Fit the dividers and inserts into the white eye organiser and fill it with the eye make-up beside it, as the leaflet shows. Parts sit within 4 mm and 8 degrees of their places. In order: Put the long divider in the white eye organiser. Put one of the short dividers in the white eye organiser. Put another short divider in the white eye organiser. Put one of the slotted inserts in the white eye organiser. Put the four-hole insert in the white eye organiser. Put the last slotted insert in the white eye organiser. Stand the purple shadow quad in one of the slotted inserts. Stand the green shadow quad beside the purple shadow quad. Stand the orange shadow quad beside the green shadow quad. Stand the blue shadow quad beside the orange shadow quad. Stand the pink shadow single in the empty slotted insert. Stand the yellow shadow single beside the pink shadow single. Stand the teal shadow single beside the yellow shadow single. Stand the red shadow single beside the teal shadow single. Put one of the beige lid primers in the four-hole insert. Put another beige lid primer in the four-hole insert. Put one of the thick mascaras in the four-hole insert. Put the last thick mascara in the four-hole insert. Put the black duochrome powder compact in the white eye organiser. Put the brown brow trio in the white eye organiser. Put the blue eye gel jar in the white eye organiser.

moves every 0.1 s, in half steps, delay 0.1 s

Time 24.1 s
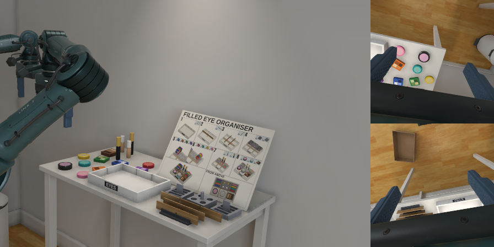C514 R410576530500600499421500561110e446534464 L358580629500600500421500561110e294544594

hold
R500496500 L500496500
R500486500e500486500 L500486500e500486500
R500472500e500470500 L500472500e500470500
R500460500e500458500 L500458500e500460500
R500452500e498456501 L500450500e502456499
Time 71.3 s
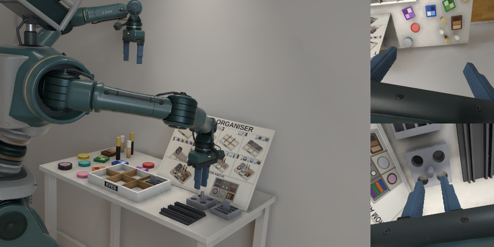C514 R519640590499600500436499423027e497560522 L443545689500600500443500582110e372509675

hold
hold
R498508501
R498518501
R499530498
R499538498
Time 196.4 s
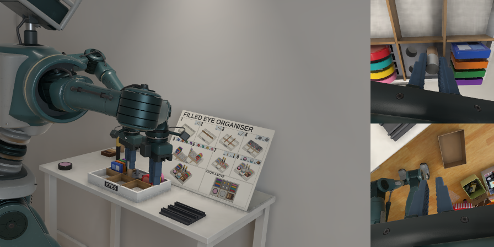C514 R481618537499600500552501415013e476549463 L453639628499600501439499579019e406546671

L500502500500500500510
L500502500500500500505
hold
hold
hold
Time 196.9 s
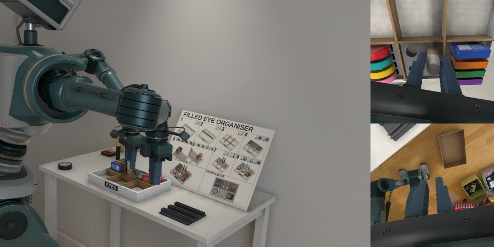C514 R481618537499600500552501415013e476549463 L453639628499600501439499579024e406546671

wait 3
L500494500
L498482501
L501460502
L500444506e487462505
L496438521500496500500
L491438541500492500511
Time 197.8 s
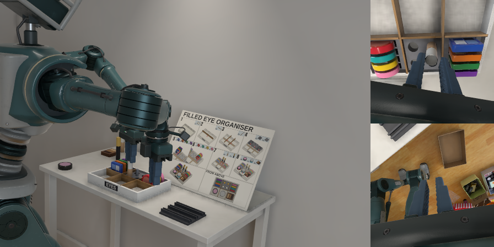C514 R481619537499600500552501415013e476549463 L453632629500600501439499579024e404541672

L485450569500490500500
L482464594500486500500
L478476610500482500500
L476484617500482500500e426494535
L474488623500482500500
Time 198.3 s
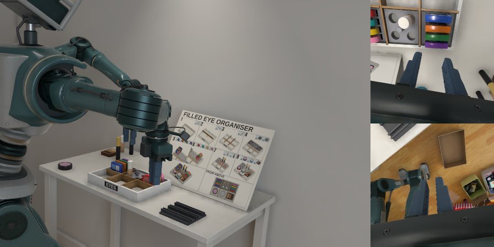C514 R481618537499600500552501415013e476549463 L448619651500600500429500571035e384535683

L474492623501482502500
R500500500 L475498625501480502500
L476502622500480500500
L475508620500480500500e463512511
L475512620502482499500e473510507
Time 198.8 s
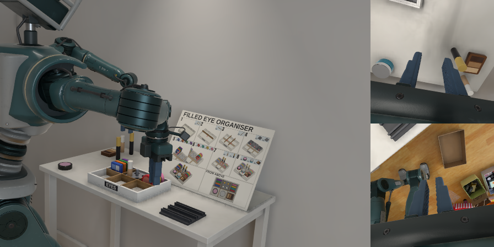C514 R481618537499600500552501415013e476549463 L441618681499600499419500559035e371537687

L476514622502482499500
L474518623503482501500
L477526613501482502500
L481534596500484500500
L486540572502488499500
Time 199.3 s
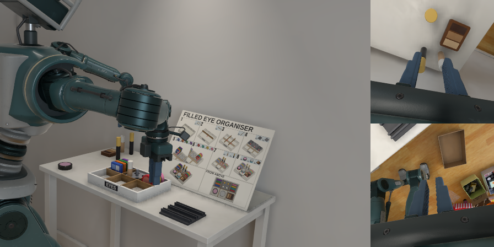C514 R481618537499600500552501415013e476549463 L432624715499600499410499543035e368544688

L490540549502492499500
L497534525
L501524508
hold
L500504500
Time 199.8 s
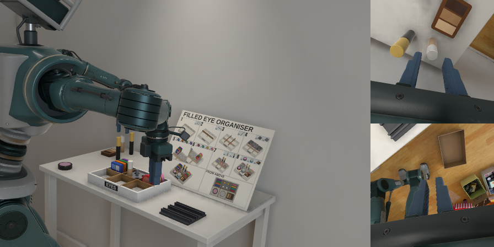C514 R481618537499600500552501415013e476549463 L430632724499600499408499538035e371550688

hold
hold
L499508498
L499518498
L501532497
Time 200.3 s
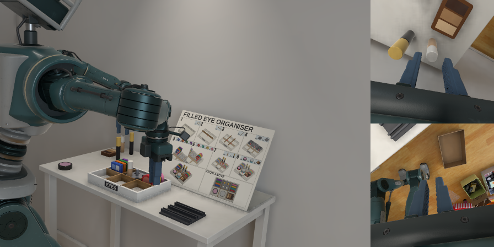C514 R481618537499600500552501415013e476549463 L430634724499600500408499538035e371550688

L502540499
L500536500502500499500
L500524500502500499480
L500510500
hold
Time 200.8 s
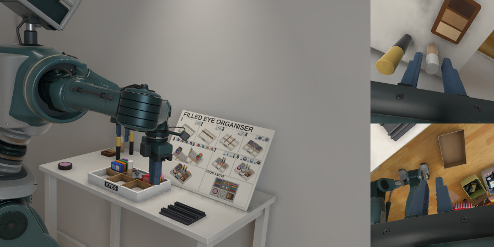C514 R481618537499600500552501415013e476549463 L430642724499600501408499538028e373554688

hold
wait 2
L498498501500500500495
L498492501
L500480500
L502462499e494472502
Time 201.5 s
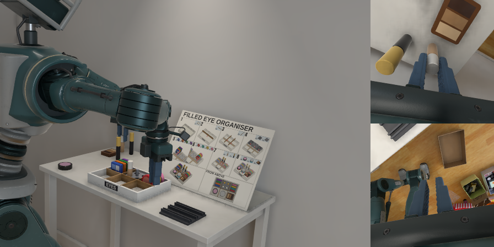C514 R481618537499600500552501415013e476549463 L430641724499600501408499538019e373554688

L503444497
L505434485
L506438467
L515448442
L523464417
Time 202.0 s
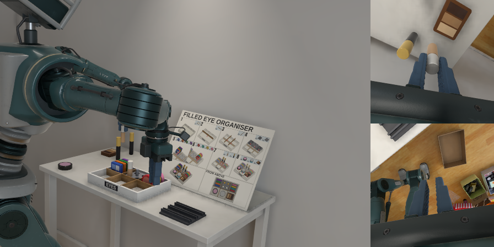C514 R481618537499600500552501415013e476548464 L432626719500600501408499538019e368544688

L528478398
L531484384e515474494
L533486379498500501500
L532488381
L534488381
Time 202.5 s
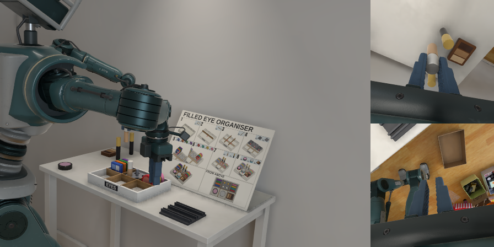C514 R481618537499600500552501415013e476549463 L439621694499600501408499538019e370538687

L533488379
L531488380e556478477
L532488381
L532488381
L532490381
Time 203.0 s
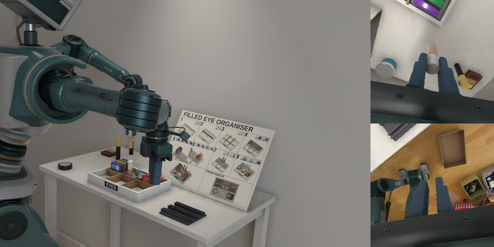C514 R481618537499600500552501415013e476549463 L449617662499600501408499538019e383533683

L531490380
L531490384e574486448
L529500395500500500500
L525514412
L517536437
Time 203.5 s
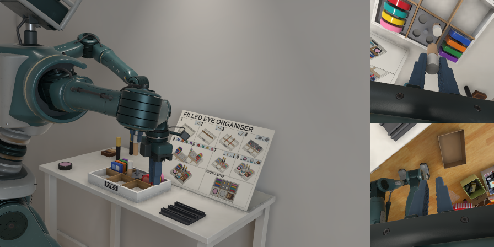C514 R481618537499600500552501415013e476549463 L458615632499600501408499538019e403530671

L510552461
L504562483
L500560496
L500546500
L500526500
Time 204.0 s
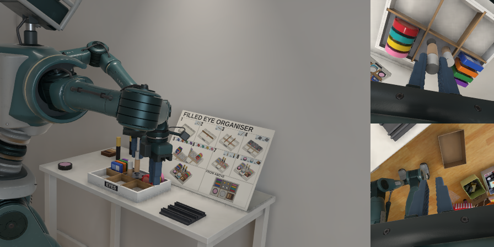C514 R481618537499600500552501415013e476549463 L461630622499600501408499538019e412540665

L500514500
hold
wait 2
L500500500
L503504501
L503508501
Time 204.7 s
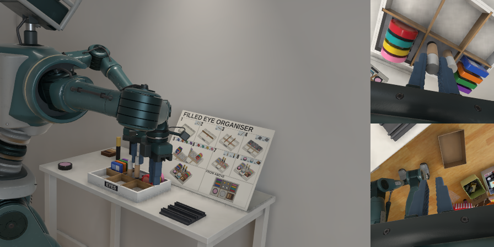C514 R481618537499600500552501415013e476549463 L461632622499600501408499538019e412541665

L500510500
L500510500499500498500
L500508500
L500508500
L500510500
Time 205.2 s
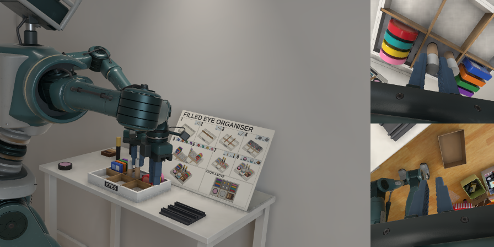C514 R481618537499600500552501415013e476549463 L461635622500600501408500538019e413542665

L500510500
L500510500
L500510500e503500497
L500510500e503500497
L500508500e503502497
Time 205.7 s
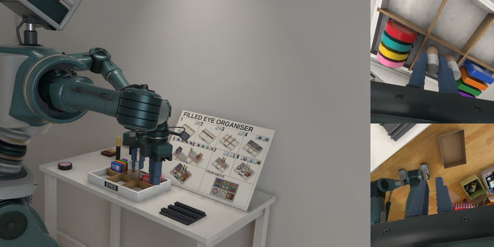C514 R481618537499600500552501415013e476549463 L461638622500600501408500538019e413544664

L499510498
L500508500
hold
hold
L500502500498500501510
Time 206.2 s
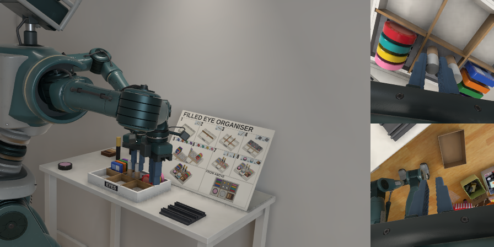C514 R481618537499600500552501415013e476549463 L461639622500600501408500538019e414544664

L500502500500500500505
L500502500500500500500
hold
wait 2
L500492500
L500482500
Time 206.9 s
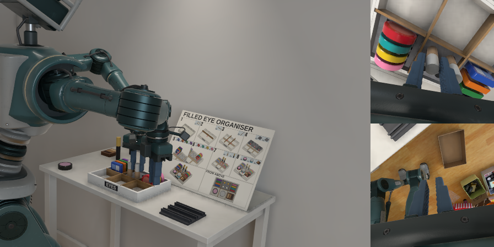C514 R481618537499600500552501415013e476549463 L461639622500600501408500538024e414544664

L500464500
L499450503
L494442517
L486446534500500500511
L477462559
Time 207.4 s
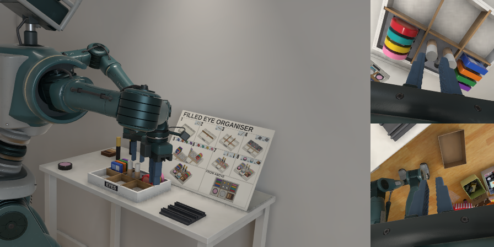C514 R481618537499600500552501415013e476549463 L460628624500600500408500538024e408537668

L469480582
L461494600e432490549
L458502608
L456504611
L456506615
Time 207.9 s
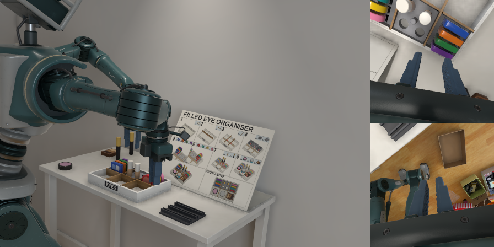C514 R481618537499600500552501415013e476549463 L450624648500600500408500538035e389535681

L458506614e418520538
L456504615e422528532
L455504613e425520524
L456506611
L462504598
